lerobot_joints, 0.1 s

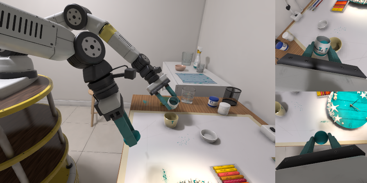R joints 46 60 64 99 89 -54 -140, 730 -232 889, 42 -6 -91, 18 -97 14, 51. L joints -5 66 -9 65 77 21 43, 913 47 843, 64 -37 -67, -76 -45 -48, 47. Camera 762 -544 1178, -4 91 -42, 100 5 2
{"right_j1.pos": 46.2, "right_j2.pos": 59.7, "right_j3.pos": 64.0, "right_j4.pos": 98.8, "right_j5.pos": 88.6, "right_j6.pos": -54.4, "right_j7.pos": -139.6, "right_grip.pos": 46, "left_j1.pos": -4.5, "left_j2.pos": 66.2, "left_j3.pos": -9.0, "left_j4.pos": 65.2, "left_j5.pos": 77.2, "left_j6.pos": 21.1, "left_j7.pos": 42.7, "left_grip.pos": 43}

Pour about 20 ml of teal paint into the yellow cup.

{"right_j1.pos": 46.1, "right_j2.pos": 59.7, "right_j3.pos": 64.0, "right_j4.pos": 98.8, "right_j5.pos": 88.6, "right_j6.pos": -54.4, "right_j7.pos": -139.6, "right_grip.pos": 37, "left_j1.pos": -4.2, "left_j2.pos": 66.1, "left_j3.pos": -8.6, "left_j4.pos": 65.6, "left_j5.pos": 77.6, "left_j6.pos": 20.9, "left_j7.pos": 42.0, "left_grip.pos": 34}
